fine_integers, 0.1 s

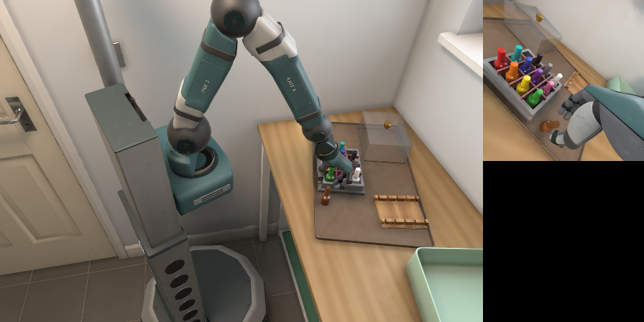R 401 -208 102, -17 12 -98, 82 -54 -21, 34, tips 15 22 124, 21 72 125, 4 71 126. Base. Camera -179 -677 908, 36 61 -71, 85 -52 -2
40057,-20751,10207,-26019,-13966,1469,3404,1543,2233,12435,2149,7153,12538,363,7122,12577,0,0,0

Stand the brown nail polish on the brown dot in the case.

40060,-20744,9800,-25999,-13985,1434,2710,1543,2733,12435,2149,6653,12538,364,6522,12577,0,0,-1
